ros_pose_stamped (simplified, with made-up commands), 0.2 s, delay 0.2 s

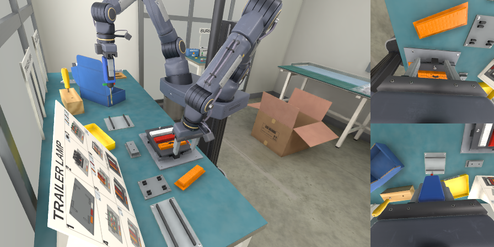R 486 -152 249, -1 1 -100, 23 97 0, 42. L 445 280 73, -6 -20 -98, 95 -31 1, 62. Base. Camera 912 661 525, -66 -56 -50, -68 72 10
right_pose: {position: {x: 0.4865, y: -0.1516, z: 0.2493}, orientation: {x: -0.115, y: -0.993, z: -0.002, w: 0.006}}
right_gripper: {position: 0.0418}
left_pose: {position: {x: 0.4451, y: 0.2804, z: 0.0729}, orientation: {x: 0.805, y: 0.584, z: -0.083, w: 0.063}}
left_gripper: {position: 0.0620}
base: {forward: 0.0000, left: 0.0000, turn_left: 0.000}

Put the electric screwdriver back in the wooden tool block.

right_pose: {position: {x: 0.5252, y: -0.2467, z: 0.2525}, orientation: {x: -0.099, y: -0.995, z: -0.001, w: 0.005}}
right_gripper: {position: 0.0320}
left_pose: {position: {x: 0.4442, y: 0.2785, z: 0.0595}, orientation: {x: 0.806, y: 0.585, z: -0.070, w: 0.053}}
base: {forward: 0.0001, left: -0.0002, turn_left: 0.000}
